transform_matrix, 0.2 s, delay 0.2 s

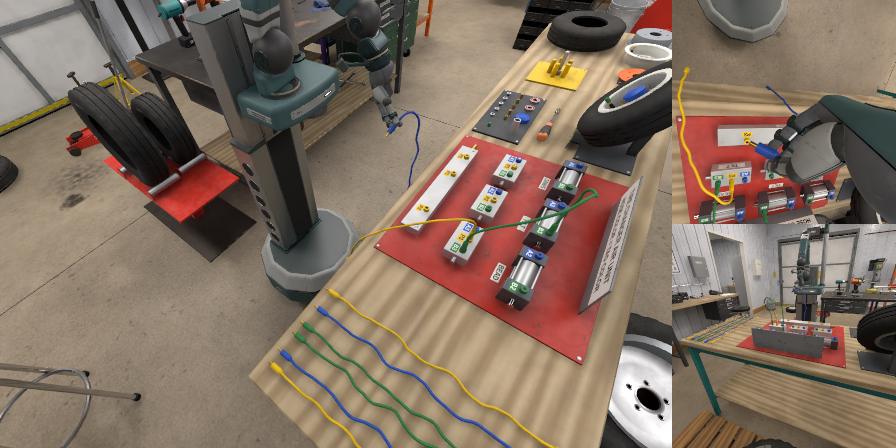R 462 20 1121, 76 -34 -56, -33 54 -77, 2, tips 15 36 124, 25 57 126, 6 49 126. Base. Camera 806 -578 1570, -45 44 -78, 77 63 -8
matrix: -0.564 -0.328 0.758 0.462 -0.770 0.541 -0.338 0.020 -0.299 -0.774 -0.558 1.121; gripper: 0.002; thumb: 0.015 0.036 0.124; index: 0.025 0.057 0.126; middle: 0.006 0.049 0.126
base: 0.000 0.000 0.000

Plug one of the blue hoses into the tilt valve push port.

matrix: -0.609 0.136 0.782 0.558 -0.441 0.761 -0.476 0.020 -0.659 -0.635 -0.403 1.120; gripper: 0.000; thumb: 0.018 0.062 0.113; index: 0.022 0.044 0.120; middle: 0.005 0.035 0.118
